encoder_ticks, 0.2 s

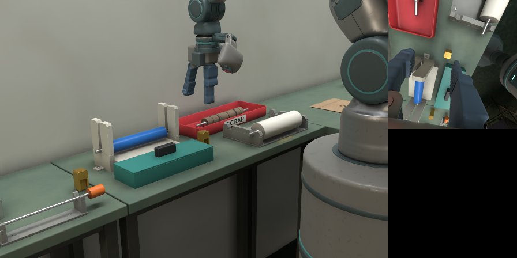R joints 3 27 109 1 44 -93, 542 -21 151, 0 1 -100, -100 1 0, 73. Torso joints 255. Base. Camera -365 861 454, 71 -64 -30, -68 -73 -3
2077,2352,3286,2055,2550,995,73,255,0,0,2048

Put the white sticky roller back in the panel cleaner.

2142,2338,3324,2048,2529,936,73,255,0,0,2048
